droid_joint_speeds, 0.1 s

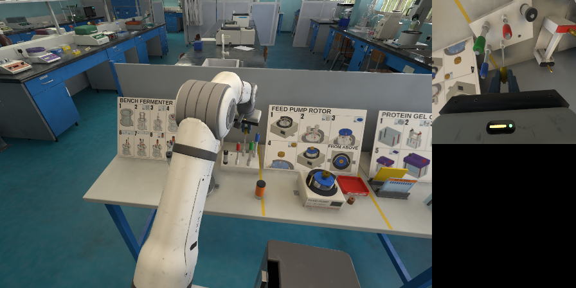R joints 100 36 77 0 45 2, -65 -695 970, -7 -38 -92, 98 -20 1, 14. Torso joints 412. Base. Head -80 37. Camera -62 64 1458, 14 -78 -60, -98 -17 0

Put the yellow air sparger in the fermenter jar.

[-0.03, -0.15, -0.34, -0.02, 0.49, 0.04, 0.93, 0.000, 0.000, 0.000, 0.00, 0.00, 0.00]
